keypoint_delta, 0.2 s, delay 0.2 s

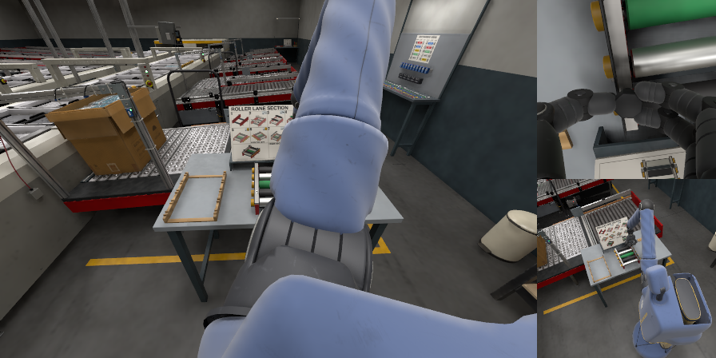R 142 556 854, -1 100 -1, -99 -1 16, 17, tips 0 -21 157, 15 18 159, -15 19 159. Base. Head -74 37. Camera 655, 0 60 80, 100 0 0

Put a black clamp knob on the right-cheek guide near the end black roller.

R496504499478499487525500512t500508497i500492496m500491496 B500500500 E500500
